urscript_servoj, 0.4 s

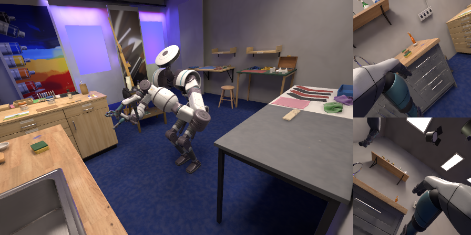R joints 47 49 -42 122 -78 -53 107, 725 -205 826, 98 1 -20, 20 1 98, 119, tips 21 -14 152, 30 128 154, 6 130 154. L joints 95 50 -42 131 46 -89 49, 703 155 970, 24 -5 -97, -95 19 -24, 119, tips 21 14 152, 30 -127 155, 5 -130 155. Torso joints 281. Base. Camera 1122 1210 1407, -58 -70 -41, -74 66 -8
servoj([0.8147, 0.8539, -0.7290, 2.1339, -1.3557, -0.9249, 1.8650]) # right
rq_move(0) # right
set_thumb([0.021, -0.014, 0.152]) # right
set_index([0.030, 0.128, 0.154]) # right
set_middle([0.006, 0.130, 0.154]) # right
servoj([1.6494, 0.8726, -0.7351, 2.2783, 0.8072, -1.5470, 0.8621]) # left
rq_move(0) # left
set_thumb([0.021, 0.014, 0.152]) # left
set_index([0.030, -0.127, 0.155]) # left
set_middle([0.005, -0.130, 0.155]) # left
set_torso([0.281])
set_base([0.000, 0.000, 0.0000])

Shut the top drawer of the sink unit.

halt
